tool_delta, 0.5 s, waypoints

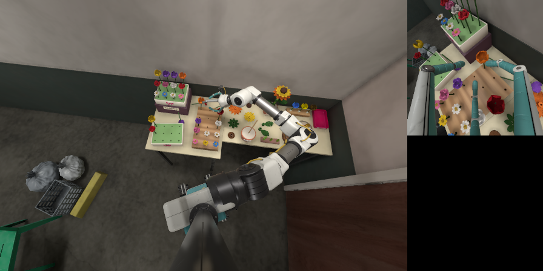R 25 940 598, -60 71 36, 80 54 26, 60, tips 0 -36 200, 32 18 200, -31 18 199. Base. Camera 1177, 0 93 36, 100 0 0

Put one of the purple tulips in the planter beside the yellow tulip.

R551653488473503568501t500500500i500500500m500500500 B500500500
